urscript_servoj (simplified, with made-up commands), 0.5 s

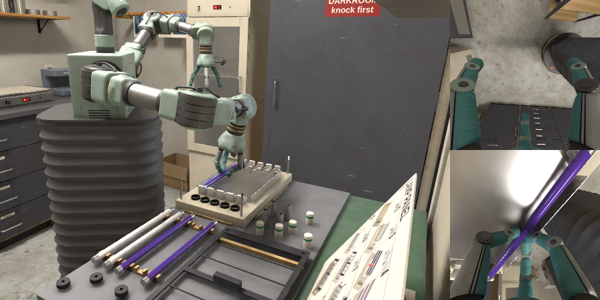R joints 84 43 -94 106 -112 98 63, 429 -179 922, -21 13 -97, -83 50 25, 8, tips 0 -18 146, 2 7 145, -8 7 142. L joints -21 126 24 112 -86 92 -85, 393 377 1141, 0 0 -100, 0 -100 0, 142, tips 0 82 147, 71 -41 147, -71 -41 147. Torso joints 399. Base. Camera 309 -1301 1359, 10 95 -30, 99 -10 2
right: servoj([1.4622, 0.7526, -1.6461, 1.8514, -1.9613, 1.7104, 1.0992])
right: rq_move(241)
right: set_thumb([0.000, -0.018, 0.146])
right: set_index([0.002, 0.007, 0.145])
right: set_middle([-0.008, 0.007, 0.142])
left: servoj([-0.3590, 2.1984, 0.4251, 1.9608, -1.5078, 1.6136, -1.4760])
left: rq_move(0)
left: set_thumb([0.000, 0.082, 0.147])
left: set_index([0.071, -0.041, 0.147])
left: set_middle([-0.071, -0.041, 0.147])
set_torso([0.399])
set_base([0.000, 0.000, 0.0000])

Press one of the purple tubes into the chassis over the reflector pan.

right: servoj([1.4336, 0.7537, -1.6478, 1.8406, -1.9699, 1.6820, 1.0961])
right: rq_move(207)
right: set_thumb([0.000, 0.012, 0.127])
right: set_index([-0.027, -0.017, 0.114])
right: set_middle([0.018, -0.010, 0.119])
left: servoj([-0.3647, 2.2014, 0.4270, 1.9560, -1.5060, 1.6123, -1.4775])
